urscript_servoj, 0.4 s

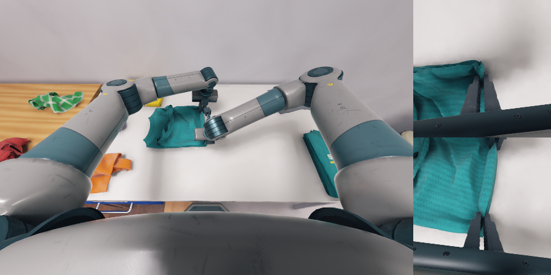R joints 81 18 -113 123 -139 75 -70, 511 10 822, 41 16 -90, 14 -98 -12, 8. L joints 74 10 -89 73 61 -86 71, 710 30 820, 19 14 -97, 11 -99 -12, 8. Torso joints 724. Base. Head 0 57. Camera 124 -1 1436, 54 0 -84, 0 -100 0
servoj([1.4143, 0.3141, -1.9694, 2.1387, -2.4272, 1.3003, -1.2135]) # right
rq_move(240) # right
servoj([1.2886, 0.1679, -1.5589, 1.2677, 1.0730, -1.4990, 1.2327]) # left
rq_move(239) # left
set_torso([0.724])
set_base([0.000, 0.000, 0.0000])
set_head([0.0005, 0.9997])

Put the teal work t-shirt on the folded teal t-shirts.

servoj([1.4200, 0.3126, -1.9673, 2.1444, -2.4160, 1.3015, -1.2126]) # right
rq_move(242) # right
servoj([1.2908, 0.1737, -1.5579, 1.2789, 1.0744, -1.5053, 1.2372]) # left
rq_move(243) # left
set_torso([0.746])
set_head([-0.0007, 0.9990])
